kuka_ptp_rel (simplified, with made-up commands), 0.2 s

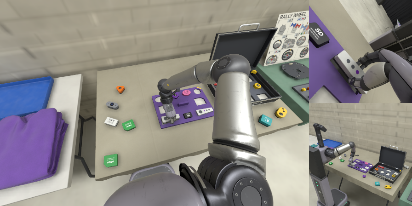R joints 108 31 32 93 134 74 28, 383 -179 45, 0 1 -100, -100 -7 0, 27, tips 13 19 104, 20 58 105, 5 59 105, -8 36 47. Torso joints 743. Base. Head -14 57. Camera 119 -19 663, 52 -13 -84, -25 -97 0

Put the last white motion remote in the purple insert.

PTP_REL {A1 -1.91, A2 -0.58, A3 0.20, A4 -1.74, A5 0.10, A6 -0.15, A7 -0.83}
GRIP(11.9)
